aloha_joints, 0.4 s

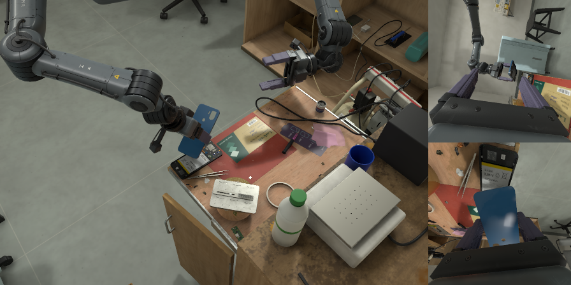R joints 78 13 -92 75 -65 13 21, 481 63 848, -20 44 -88, -77 -63 -14, 75. L joints 23 75 -48 91 -40 75 115, 393 311 937, 0 -100 0, 0 0 -100, 90. Torso joints 373. Camera 1135 -69 1696, -57 17 -80, 29 96 -1
[0.410, 1.310, -0.837, 1.583, -0.700, 1.302, 2.013, 0.96, 1.361, 0.228, -1.600, 1.317, -1.138, 0.224, 0.366, 0.79, 0.373]

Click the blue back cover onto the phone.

[0.409, 1.310, -0.837, 1.583, -0.699, 1.301, 2.013, 0.96, 1.399, 0.160, -1.657, 1.339, -1.245, 0.065, 0.622, 0.73, 0.373]
